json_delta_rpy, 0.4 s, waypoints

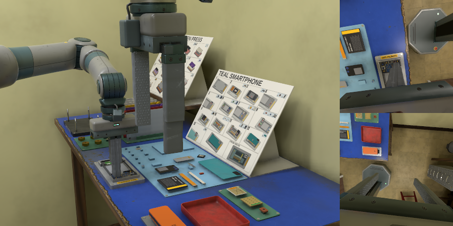R 389 -349 1118, 0 0 -100, 0 -100 0, 128. L 435 183 832, 0 0 -100, -100 -8 0, 0. Base. Camera 219 -871 1285, 33 91 -25, 94 -35 -2

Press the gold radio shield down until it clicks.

{"right": {"position": {"x": -0.2, "y": -0.1, "z": -0.1}}, "left": {"position": {"x": -0.1, "y": 0.1, "z": -7.7}}, "base": {"forward": 0.0, "left": -0.1, "turn_left": 0.0}}
